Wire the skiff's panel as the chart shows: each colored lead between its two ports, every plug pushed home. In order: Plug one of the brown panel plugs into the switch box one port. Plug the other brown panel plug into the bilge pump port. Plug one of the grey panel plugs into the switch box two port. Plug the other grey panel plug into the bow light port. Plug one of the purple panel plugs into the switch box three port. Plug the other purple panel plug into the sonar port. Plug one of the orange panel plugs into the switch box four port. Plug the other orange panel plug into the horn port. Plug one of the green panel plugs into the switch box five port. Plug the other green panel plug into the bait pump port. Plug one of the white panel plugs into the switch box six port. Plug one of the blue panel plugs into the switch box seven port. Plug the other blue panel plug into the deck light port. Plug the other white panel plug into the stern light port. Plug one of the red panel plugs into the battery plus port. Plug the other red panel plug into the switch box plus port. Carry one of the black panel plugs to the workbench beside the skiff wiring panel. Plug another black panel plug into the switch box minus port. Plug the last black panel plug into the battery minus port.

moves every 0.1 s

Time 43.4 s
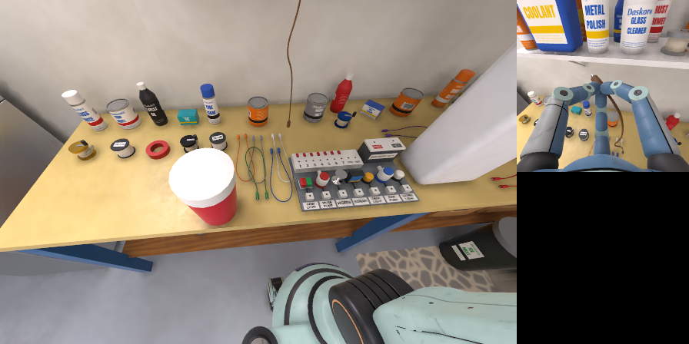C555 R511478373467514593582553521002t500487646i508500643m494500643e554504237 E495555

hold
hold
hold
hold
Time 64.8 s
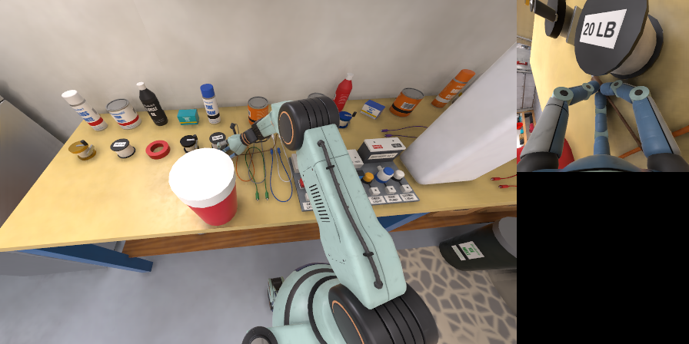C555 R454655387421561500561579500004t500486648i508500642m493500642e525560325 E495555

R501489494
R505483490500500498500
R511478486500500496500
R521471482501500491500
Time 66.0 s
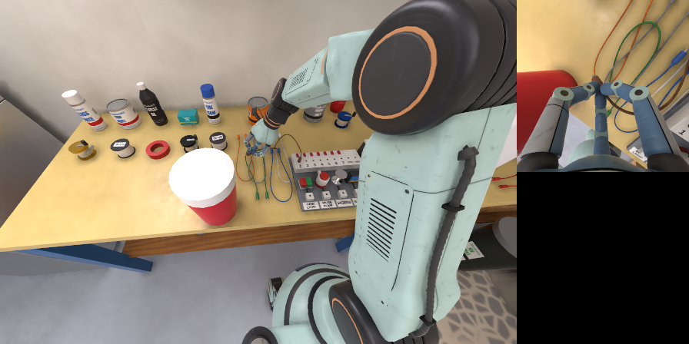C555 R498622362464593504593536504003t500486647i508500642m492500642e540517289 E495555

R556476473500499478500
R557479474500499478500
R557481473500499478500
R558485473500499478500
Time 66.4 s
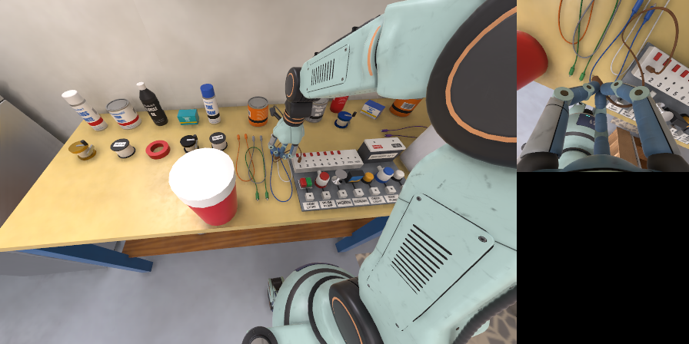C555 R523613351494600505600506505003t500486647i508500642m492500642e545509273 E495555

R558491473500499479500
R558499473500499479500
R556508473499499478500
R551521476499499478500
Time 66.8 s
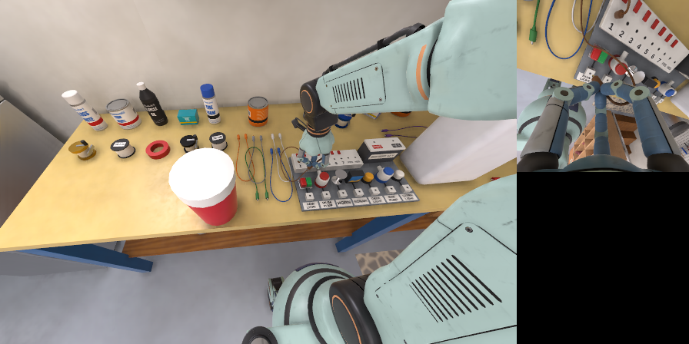C555 R549612339523597505597476506003t500486647i508500642m492500642e548506263 E495555

R544533480500499478500
R532540485500499480500
R521541490500500484500
R511533494500500488500
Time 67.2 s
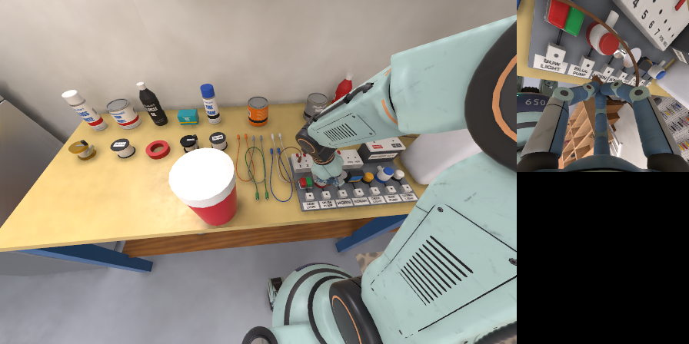C555 R564628332549587505587451507003t500486647i508500642m493500642e546508272 E495555

R504522498500499492500
R501511499
R501504499500500499500
hold
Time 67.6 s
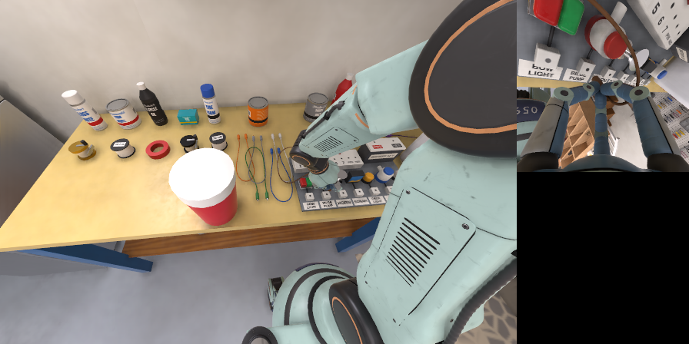C555 R566634331555583505583445507003t500486647i508500642m493500642e543511278 E495555

R500500500
hold
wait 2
R498504500
R497509500
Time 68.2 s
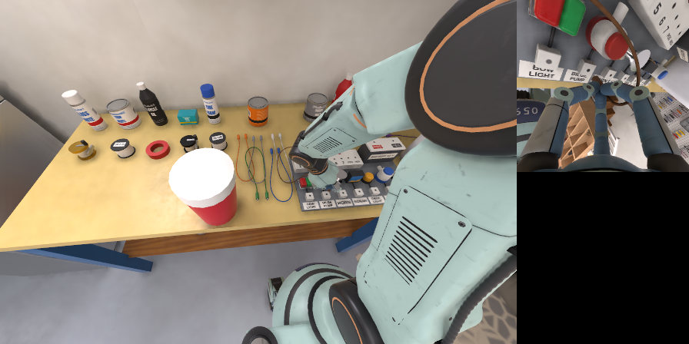C555 R565635331555583505583445507003t500486647i508500642m493500642e543511279 E495555

R497511500
R497510500
R499507500
R501504499
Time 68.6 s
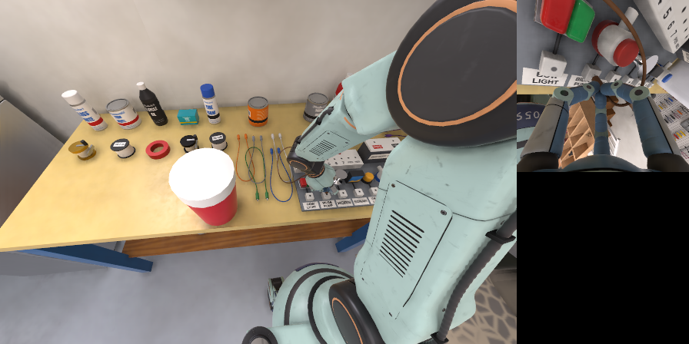C555 R564639331555583505583445507003t500486647i508500642m492500642e542513283 E495555

R502502498
R502502499
R502503499
R501504500
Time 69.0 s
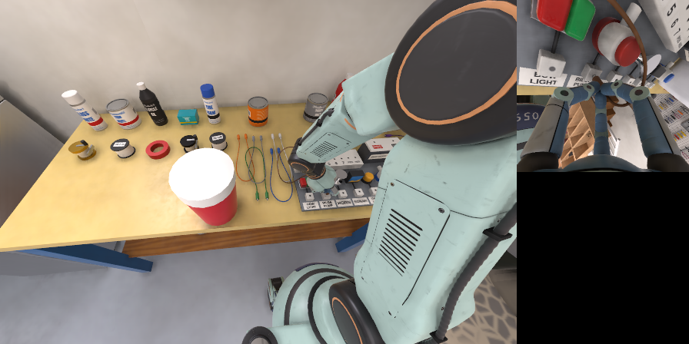C555 R565640330555583505583445507003t500487647i508500642m492500642e542513283 E495555

R500504500
R499504500t500496500
Rt500494499
R500503501t500492499
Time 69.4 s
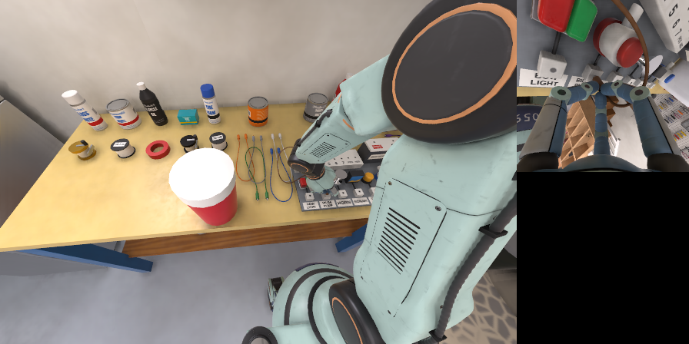C555 R565640330555583505583444507005t500483646i508501642m492500642e542514284 E495555

Rt500496500
Rt500501500
Rt500504501
hold
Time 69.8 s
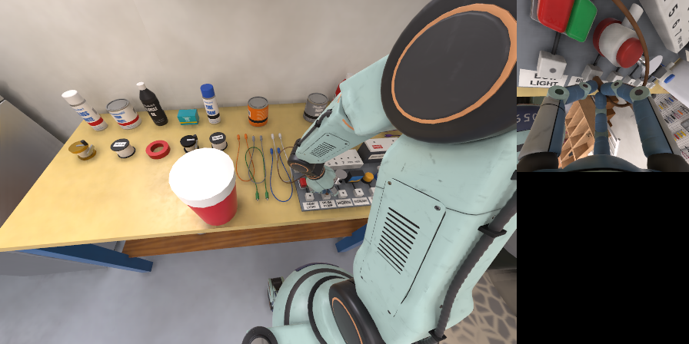C555 R565640331555583505583444507005t500483647i508500642m492500642e542514284 E495555

hold
R500504500
R500505500
R499507501
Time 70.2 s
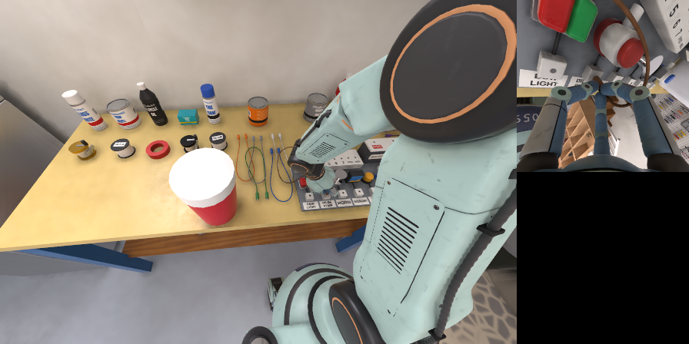C555 R565641331556583505583444507005t500484647i508501642m492501642e542514285 E495555

R499509501
R500509501
R500507501
hold
hold
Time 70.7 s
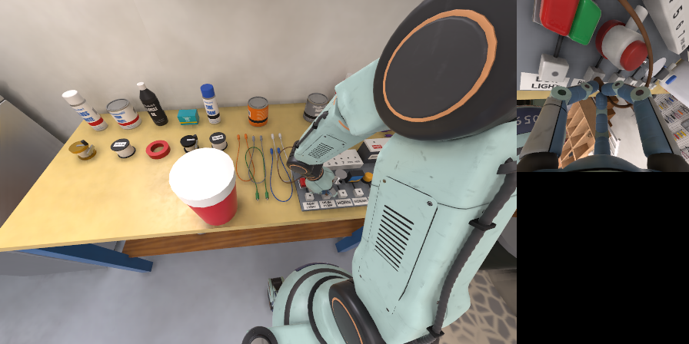C555 R565642331556583505583444507005t500484647i508502642m492502642e541515286 E495555

hold
Rt500494500i513511506m487511506
Ri516513506m484512506
Ri518513506m482513506
Ri509505502m491506502
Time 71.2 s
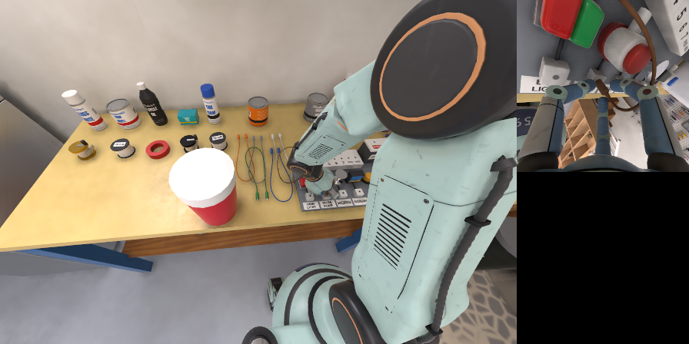C555 R565644331555583505583445507030t500479647i520513647m480512647e541515287 E495555

Ri500499500m500499500
Ri496497499m504497499
hold
R500499500
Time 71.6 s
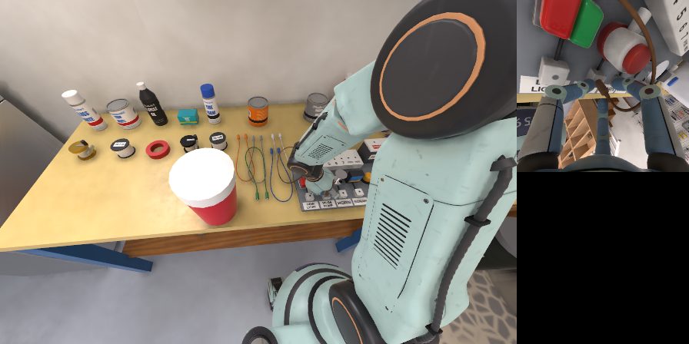C555 R565644331555583505583445507030t500478647i520512647m480512647e541515287 E495555

R499498499
R499497499
R498495500
R496491500
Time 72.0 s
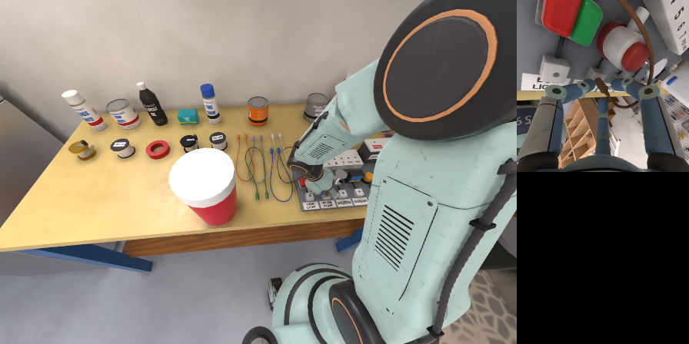C555 R564642330555583505583445507029t500478647i520512647m480511647e541514285 E495555

R492484499
R489476499501502501500
R487470500504505504500
R488466501507509508500
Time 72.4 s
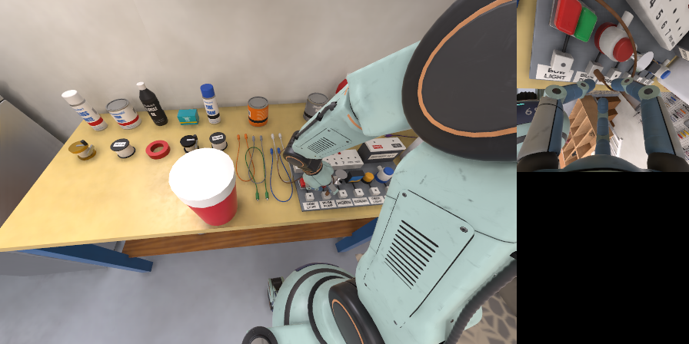C555 R560632330553585506585447503029t500478647i520512647m480511647e542510276 E495555

R489466504510513512500
R490468509513518517500
R489471515515520520500
R486474520515520521500
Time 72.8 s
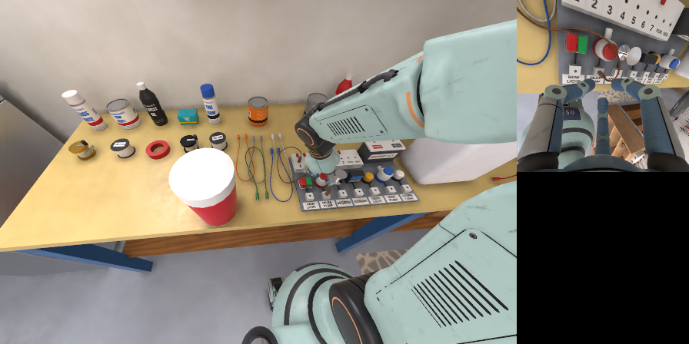C555 R554618334534593513592470473029t500478647i520512647m480511647e548505260 E495555

R482477525514521522500
R478482531513521523500
R474488535512521524500
R472492538511521524500
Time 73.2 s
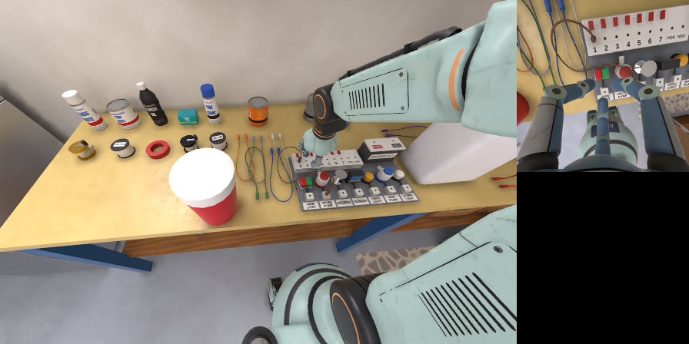C555 R544610347507597525581509443029t500478647i520512647m480511647e549505258 E495555

R470497540509521525500
R468503542507522525500
R466508544506523525500
R465513545505523525500
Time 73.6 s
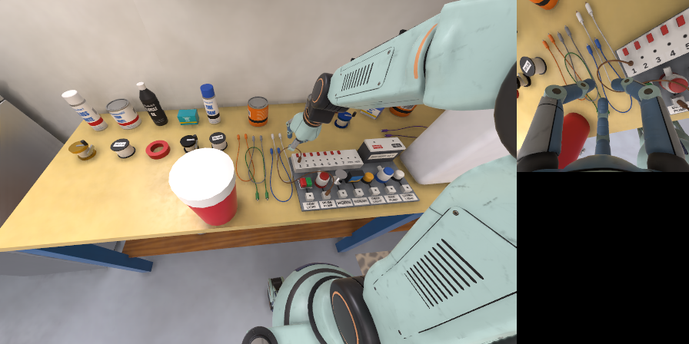C555 R530610366483591538549541423029t500478647i520512647m480511647e548507269 E495555

R465518545505523522500
R465524545505522519500
R465532543507520512500
R466540540510517503500
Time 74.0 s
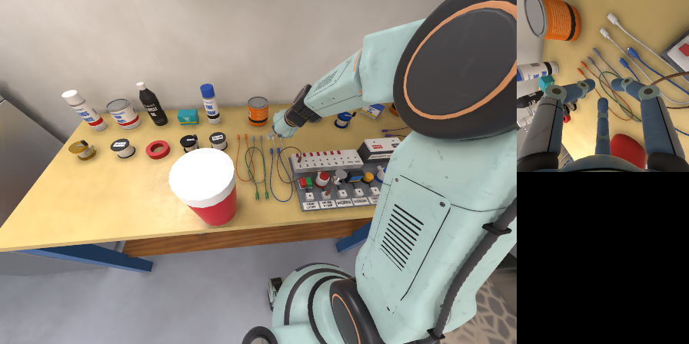C555 R515620386474581552509556417029t500478647i520512647m480511647e543515287 E495555

R470544532512512495500
R475545524513508490500
R482537516510506489500
R490527508507504492500
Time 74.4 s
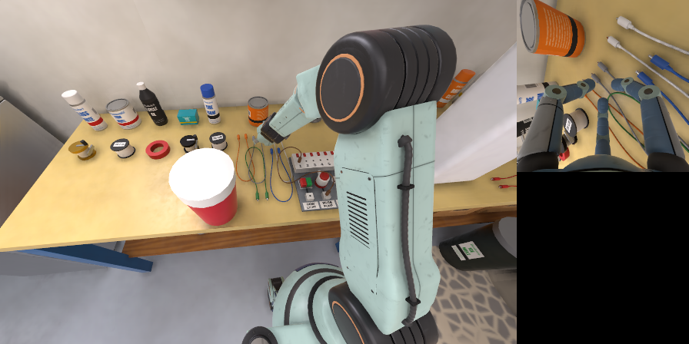C555 R506638398491574567504567426029t500478647i520512647m480511647e532527301 E495555

R495517502504502496500
R498507500502501498500
R499502499
R499501500500500500500
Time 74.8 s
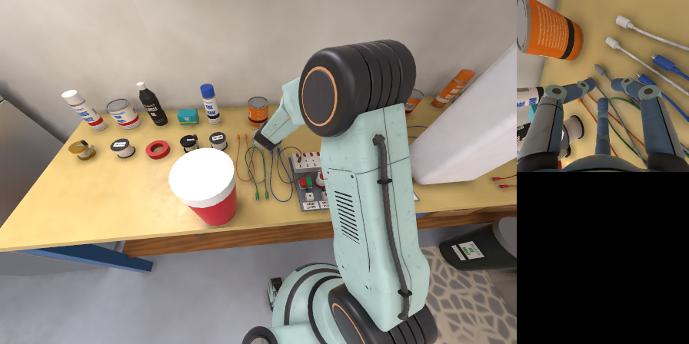C555 R504642399495571570505570429029t500478647i520512647m480511647e529530304 E495555

hold
R500500500
hold
hold
hold
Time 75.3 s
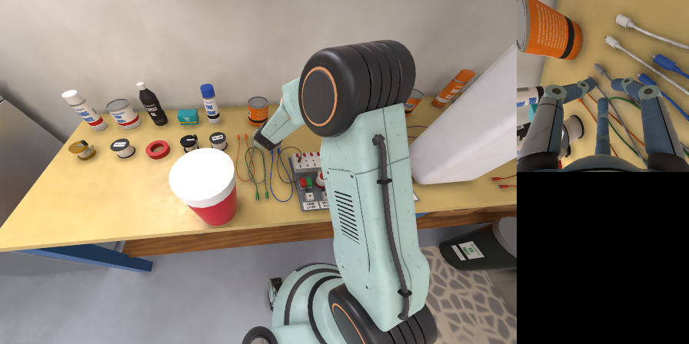C555 R504642399495572570505570429029t500478647i520512647m480511647e529530304 E495555

R500503504502500500500
R499506509503500500500
R499510514505500500500
R499513518507500501500
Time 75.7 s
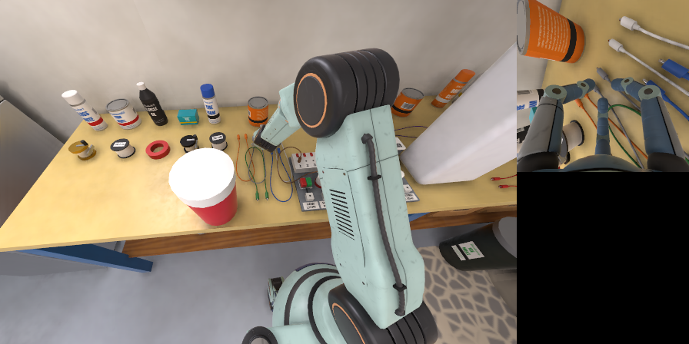C555 R504645404495567574505574433029t500478647i520512647m480511647e528533307 E495555

R498515519507500501500
R498516517507500501500
R498516512
R499516507502500500500
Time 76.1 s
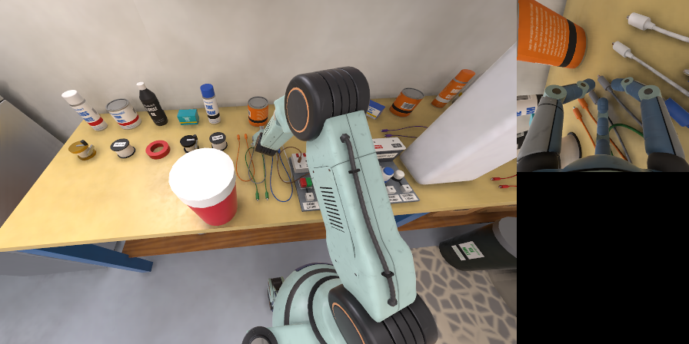C555 R503652410495562579504579438029t500478647i520512647m480511647e526541313 E495555

R500512503
R500509500
R500508500
R500508500
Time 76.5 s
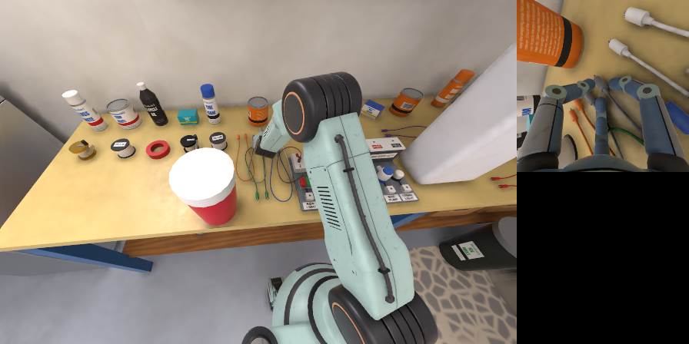C555 R503654411495561579504579439026t500478647i519507645m481507646e525544316 E495555

Ri500505501m500505501
Ri500506502
Rm500507502
Ri500507503
Rt500505500i490499501m510499501
Ri482494491m518495491
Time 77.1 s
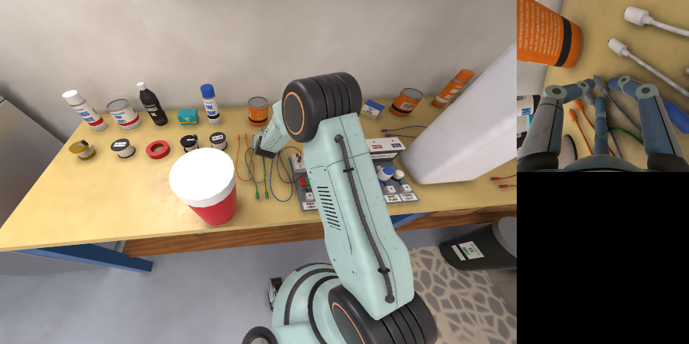C555 R503654411495561579504579439024t500479647i518505646m481506646e525544316 E495555

Ri483495491
Ri487497491m513497491
Ri490498494m509500495
Rt500500499i489498494m508501497
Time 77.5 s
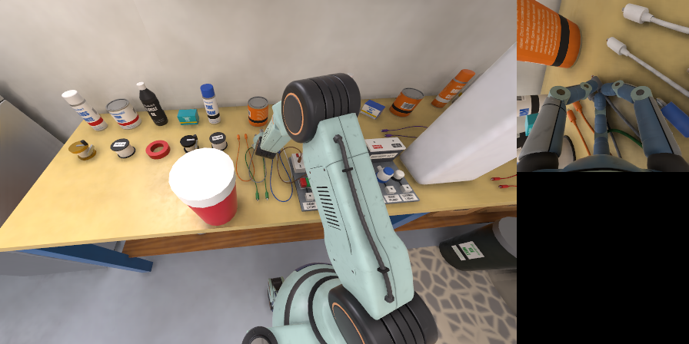C555 R503655411494561579504579439007t500483647i508502641m491500641e525545316 E495555

Ri488497493
Rt500500498i487497492
Rt500500499
hold
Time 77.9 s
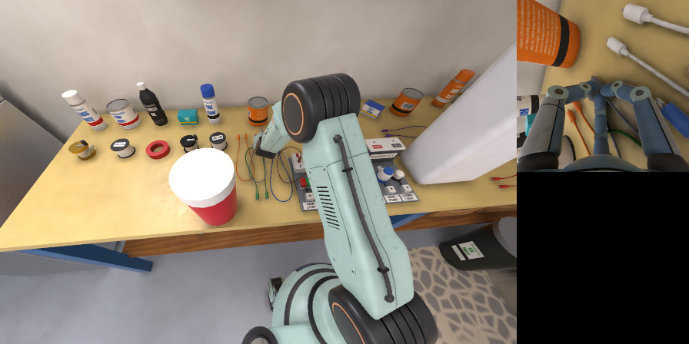C555 R503655411494561579504579439006t500483645i506501640m490500641e525545316 E495555

hold
Rt500502501i489497495m513498495
Ri484494488m517496489
hold
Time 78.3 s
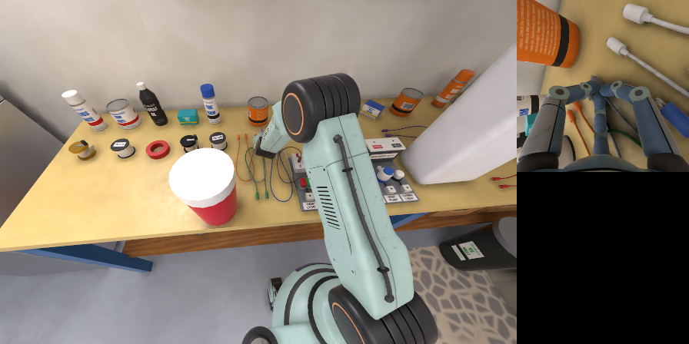C555 R503655411494561579504579439005t500483646i506500641m491499642e525545316 E495555

hold
Rt500504500m516498490
Rt500505499
Rt500507498
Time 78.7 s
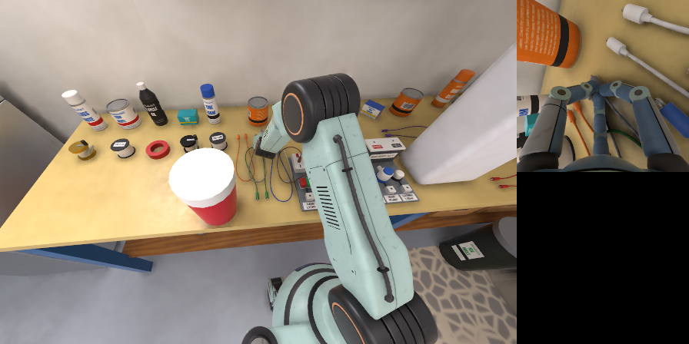C555 R503655411495561579504579439005t500484647i506499640m491498641e525545316 E495555

hold
hold
R500500500
hold
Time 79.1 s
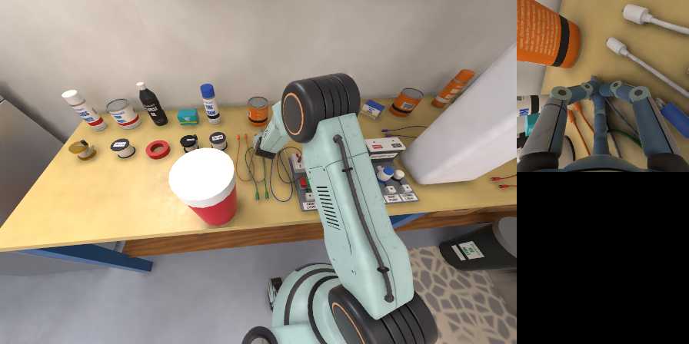C555 R503655411495561579504579439005t500484647i506500640m491499641e525545316 E495555

R500498500
R500494500
R500488499501499500500
R500483498
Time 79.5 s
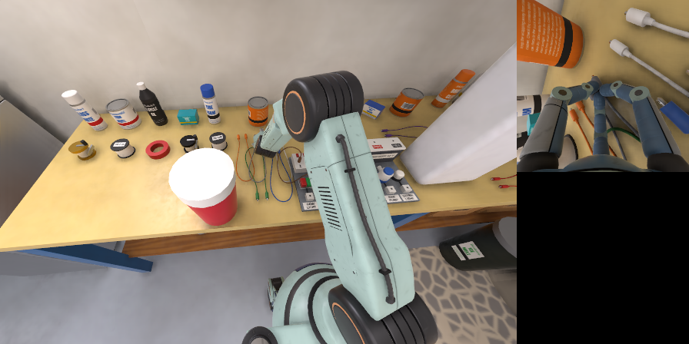C555 R503653410494561579504579439004t500485647i506500640m491499641e525543315 E495555

R499476497502498499500
R499468496503496497500
R499460494505494495500
R499455492507492494500
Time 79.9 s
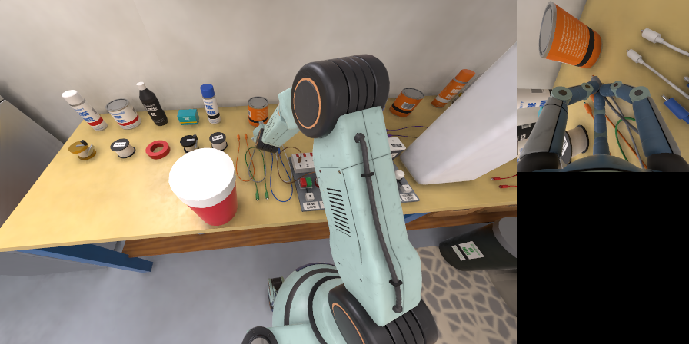C555 R503639408492557582511582444004t500485647i506500640m491499641e528534308 E495555

R498449490509490493500
R498443489511488491500
R498440488512486488500
R498438488514486487500
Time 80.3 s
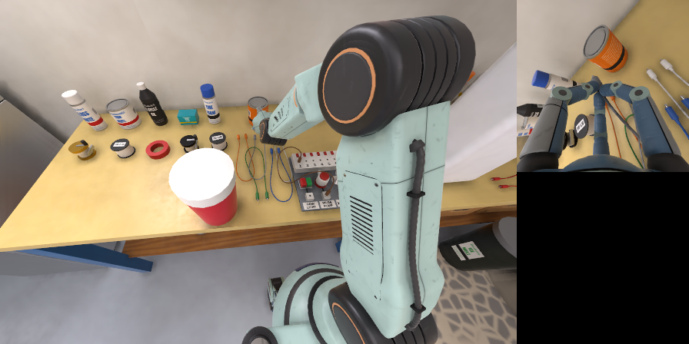C555 R502615404484545588531586461004t500485647i506500640m491499641e533521295 E495555

R498436487516485486500
R498436487517485485500
R498438488517486485500
R498438488518486485500
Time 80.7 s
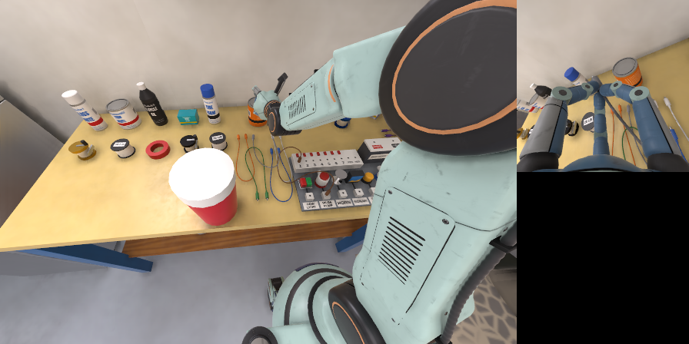C555 R501586398473528592556582491004t500485647i506500640m491499641e540511279 E495555

R498437488519487484500
R498437488520488484500
R498437488521489484500
R498438488522490484500
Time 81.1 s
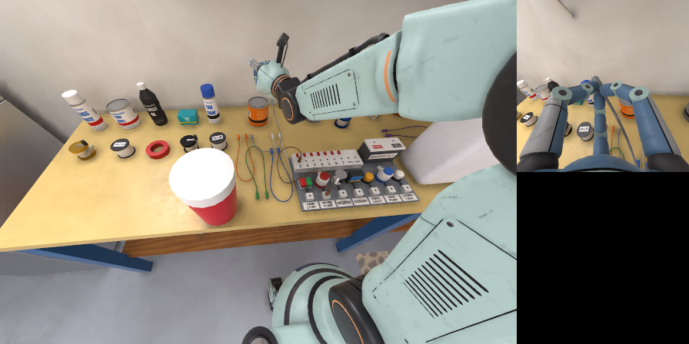C555 R499558393461509592573563525004t500485647i506500640m491499641e546506265 E495555

R498437488522491483500
R498437488522492483500
R498437488523493483500
R498437488524493482500
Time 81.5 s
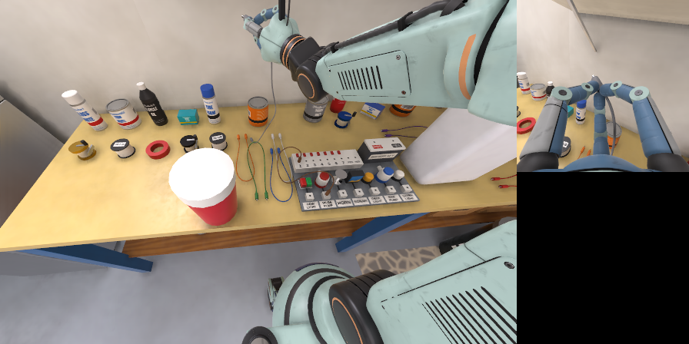C555 R498529387450490586581529551004t500485647i506500640m491499641e549504254 E495555

R497437489523495483500
R498437489523496485500
R498441489521497487500
R498446489518497490500
